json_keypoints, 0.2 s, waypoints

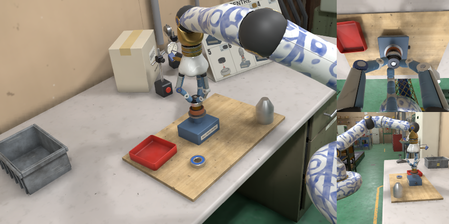R 581 -117 154, 1 0 -100, -78 -62 -1, 22, tips 0 -20 145, 14 17 145, -15 3 144. Base. Camera 190 803 736, 40 -75 -53, -91 -40 -12
{"arm": {"points": [580.0, -117.0, 273.9, 597.3, -103.6, 154.1, 564.2, -129.7, 153.8], "thumb": [0.0, -20.1, 144.7], "index": [13.5, 16.5, 144.8], "middle": [-15.5, 2.7, 143.7]}, "base": [0.0, 0.0, 0.000]}

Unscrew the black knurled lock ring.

{"arm": {"points": [580.6, -118.1, 275.7, 587.5, -105.4, 155.8, 574.8, -129.5, 155.6], "thumb": [0.0, -7.9, 139.2], "index": [6.2, -9.4, 134.7], "middle": [2.3, 8.3, 136.7]}, "base": [0.1, 0.0, 0.000]}
